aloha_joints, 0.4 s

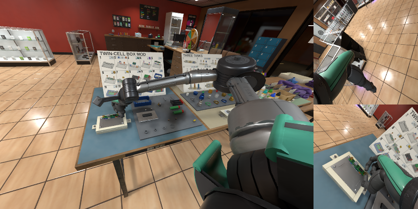R joints 121 58 -120 118 56 -59 75, 534 -194 35, 5 1 -100, 100 -4 5, 4, tips 16 34 105, 21 60 107, 7 44 73, -10 41 65, -21 40 59. L joints 109 68 -61 106 69 -112 58, 477 359 298, 0 0 -100, -85 -53 0, 96, tips 15 12 123, 21 -106 124, 4 -106 125, -13 -107 122, -28 -104 102. Torso joints 233. Base. Head -40 30. Camera 130 -59 400, 59 -56 -59, -64 -76 9
[1.906, 1.182, -1.059, 1.852, 1.199, -1.947, 1.009, 1.00, 0.015, 0.012, 0.123, 0.021, -0.106, 0.124, 0.004, -0.106, 0.125, -0.013, -0.107, 0.122, -0.028, -0.104, 0.102, 2.105, 1.008, -2.095, 2.062, 0.973, -1.022, 1.317, 0.04, 0.016, 0.034, 0.105, 0.021, 0.060, 0.107, 0.007, 0.044, 0.073, -0.010, 0.041, 0.065, -0.021, 0.040, 0.059, 0.233, 0.000, 0.000, 0.000, -0.704, 0.522]

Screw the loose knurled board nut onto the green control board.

[1.906, 1.182, -1.059, 1.852, 1.199, -1.947, 1.009, 1.00, 0.015, 0.012, 0.123, 0.021, -0.106, 0.124, 0.004, -0.106, 0.125, -0.013, -0.107, 0.122, -0.028, -0.104, 0.102, 2.105, 1.008, -2.095, 2.062, 0.973, -1.022, 1.317, 0.00, 0.011, 0.040, 0.105, 0.025, 0.053, 0.107, 0.007, 0.044, 0.072, -0.010, 0.041, 0.064, -0.021, 0.040, 0.059, 0.233, 0.000, 0.000, 0.000, -0.703, 0.523]
